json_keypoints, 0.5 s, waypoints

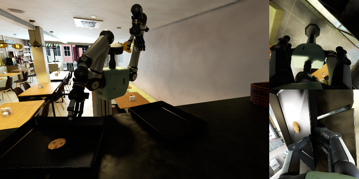R 357 -534 54, 34 -48 -81, -56 59 -58, 0, tips 0 -9 145, 23 8 146, 0 8 146, -23 8 146. L 335 -36 392, 0 0 -100, 0 -100 0, 126, tips 0 76 145, 23 -74 147, 0 -74 147, -23 -74 147. Camera 916 -780 362, -59 76 -28, 78 62 3
{"right": {"points": [316.9, -476.9, 151.6, 362.7, -540.4, 60.1, 351.5, -528.6, 48.5], "thumb": [0.0, -8.9, 144.8], "index": [23.0, 7.8, 145.6], "middle": [0.0, 7.9, 145.6], "ring": [-23.0, 8.1, 145.6]}, "left": {"points": [334.7, -36.0, 511.8, 334.5, -108.9, 391.7, 334.5, 37.2, 391.9], "thumb": [0.0, 75.8, 144.9], "index": [23.0, -74.1, 146.5], "middle": [0.0, -74.1, 146.5], "ring": [-23.0, -74.1, 146.5]}}

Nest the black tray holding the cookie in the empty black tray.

{"right": {"points": [316.8, -488.8, 183.9, 395.8, -519.2, 98.2, 380.7, -515.9, 85.5], "thumb": [0.0, 21.6, 124.7], "index": [23.0, -6.3, 138.9], "middle": [0.0, -6.2, 138.9], "ring": [-23.0, -6.2, 138.9]}, "left": {"points": [335.2, -35.8, 511.6, 335.0, -108.8, 391.6, 335.1, 37.3, 391.7]}}
